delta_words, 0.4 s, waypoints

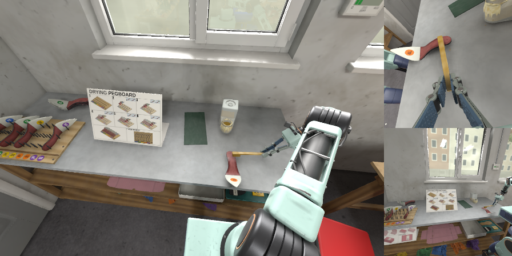R 391 717 452, -71 69 -13, 3 21 98, 13. Base. Head 6 49. Camera 763, 0 75 66, 100 0 0

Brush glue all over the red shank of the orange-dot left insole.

R left 16 down 6 away 17 cw 1 tipleft 1 close 3 E499500
